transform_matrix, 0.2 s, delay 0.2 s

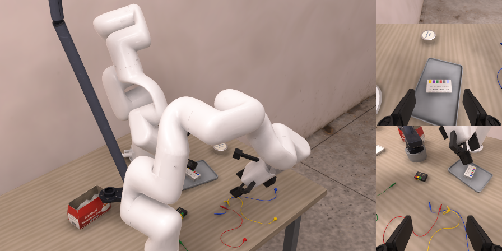R 349 -40 123, -62 31 -72, 44 90 0, 89. L 197 158 94, 58 38 -72, 55 -83 1, 81. Camera -12 -1328 1215, 12 83 -54, 99 -15 -1
right matrix: -0.643 0.444 -0.625 0.349 0.317 0.896 0.311 -0.040 0.698 0.002 -0.716 0.123; gripper: 0.089
left matrix: 0.599 0.554 0.578 0.197 0.404 -0.833 0.379 0.158 0.691 0.006 -0.722 0.094; gripper: 0.081

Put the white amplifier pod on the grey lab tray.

right matrix: -0.643 0.444 -0.624 0.348 0.317 0.896 0.311 -0.040 0.698 0.002 -0.717 0.123
left matrix: 0.619 0.554 0.556 0.182 0.411 -0.832 0.372 0.149 0.669 -0.002 -0.743 0.124; gripper: 0.089
